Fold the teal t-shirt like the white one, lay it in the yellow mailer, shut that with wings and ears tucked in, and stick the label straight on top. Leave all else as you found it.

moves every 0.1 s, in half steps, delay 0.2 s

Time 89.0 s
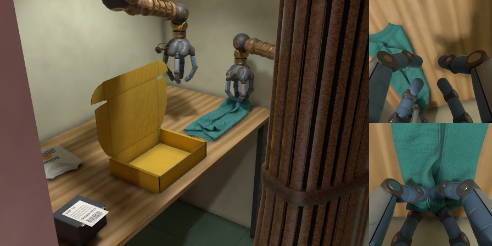C526 R565688711500600500481500598009t500486674i513499672m500514673r486500673e635615633 L495651685500600500401500516044t500532679i532500679m500468679r469500679e446548599

R487482480t500515490
R490486485r524500484
R496492491i477501484
hold
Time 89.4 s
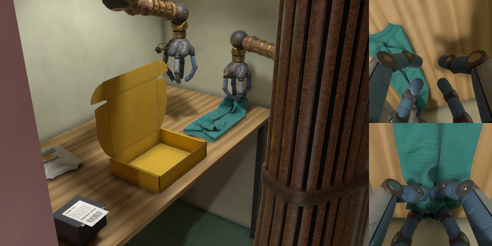C526 R561684707500600500482500598008t500486674i513499673m500514673r486500673e634616631 L495651685500600500401500516044t500532679i532500679m500468679r469500679e446548599

Rt500516490
hold
R501498498m500476483
Ri476501484
R499494496502500499500
R496486491r524500483
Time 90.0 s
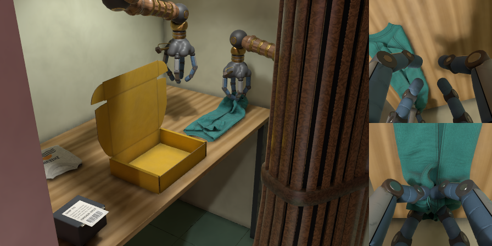C526 R561684707500600500482500598008t500486674i513499673m500514673r486500673e634616631 L495651685500600500401500516044t500532679i532500679m500468679r469500679e446548599

R491480487505500497500m500475483
R490478485507498496500
R488476482507498496500
R485476479507500496500
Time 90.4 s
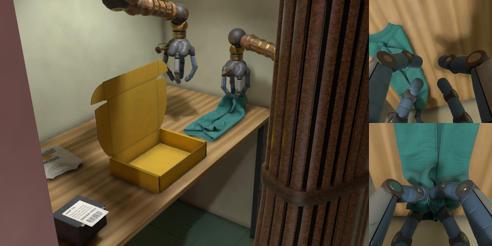C526 R560681705502600503482497598008t500486674i513499673m500514674r486500674e634617630 L495651685500600500401500516044t500532679i532500679m500468679r469500679e446548599

R484476477508500494500e494496507
R484476475508500494500
R484474477508500494500
R482476474508500494500
